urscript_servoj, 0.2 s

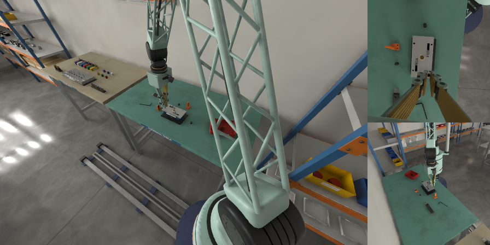R joints -5 34 109 0 37 -29, 747 63 109, 0 0 -100, -56 83 0, 9. Torso joints 78. Base. Head -21 48. Camera 54 182 686, 63 -24 -74, -35 -94 0
servoj([-0.0875, 0.5986, 1.9004, -0.0017, 0.6460, -0.5000])
rq_move(242)
set_torso([0.078])
set_base([0.000, 0.000, 0.0000])
set_head([-0.3593, 0.8343])

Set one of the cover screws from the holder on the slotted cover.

servoj([-0.0893, 0.6051, 1.9171, -0.0016, 0.6228, -0.4982])
rq_move(246)
set_base([0.000, 0.000, -0.0002])
